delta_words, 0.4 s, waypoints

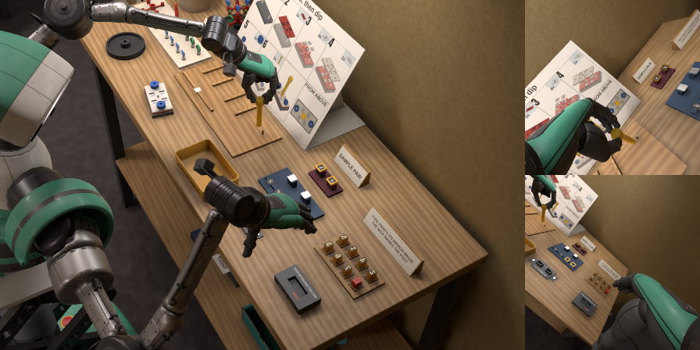R 33 1030 770, 0 100 0, 79 0 61, 96, tips 15 -12 123, 21 106 124, 4 106 125, -13 107 122, -28 104 102. L 8 1163 1291, -1 100 0, -98 -1 -18, 14, tips 15 -31 124, 24 -60 126, 6 -60 125, -10 -40 63, -21 -39 57. Base. Camera 1292, 1 75 67, 100 -1 0

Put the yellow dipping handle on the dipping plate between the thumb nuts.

R left 1 L left 80 up 11 away 37 ccw 15 close 14t502480494i498512496m499510496r500500495l500500497 B500500500
